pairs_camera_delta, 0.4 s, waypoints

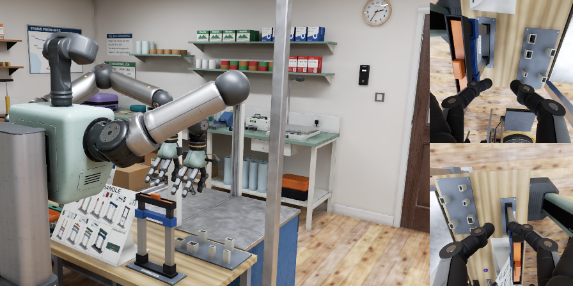R -65 164 1485, -3 98 19, -55 15 -82, 19, tips 0 -19 145, 23 103 129, 0 18 146, -23 103 129. L -173 138 1613, -3 98 18, 56 -14 82, 26, tips 0 22 145, 23 -102 129, 0 -21 146, -23 -101 131. Base. Camera 814, 2 -98 -20

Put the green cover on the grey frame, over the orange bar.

R: position x=+0 y=+0 z=+0 grip=-1 thumb thumb_x=+0 thumb_y=+0 thumb_z=+0 index index_x=+0 index_y=+0 index_z=+0 middle middle_x=+0 middle_y=+0 middle_z=+0 ring ring_x=+0 ring_y=+0 ring_z=+0 | L: position x=+9 y=-2 z=+12 rotation rx=+0.6 ry=+0.5 rz=-0.3 grip=+1 thumb thumb_x=+0 thumb_y=+0 thumb_z=+0 middle middle_x=+0 middle_y=-1 middle_z=+0 ring ring_x=+0 ring_y=-3 ring_z=-3 | base forward=+0 left=+0 turn_left=+0.0
